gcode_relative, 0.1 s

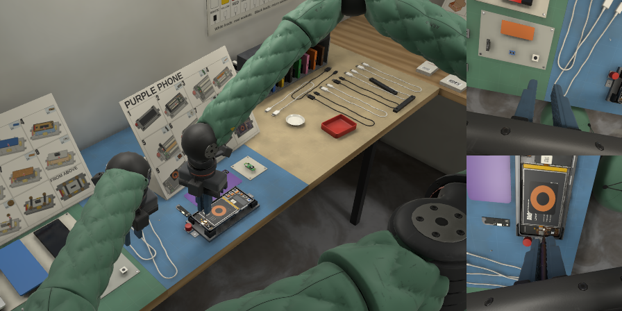R 648 241 85, 0 0 -100, -92 -38 0, 9. L 635 451 140, 16 1 -99, 6 -100 0, 22. Base. Camera -92 758 994, 59 -49 -64, -64 -77 0

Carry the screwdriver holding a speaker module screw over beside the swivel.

T1 G91 G1 X0.0 Y-0.2 Z-0.4 A0.0 B0.0 C0.0 S0.4
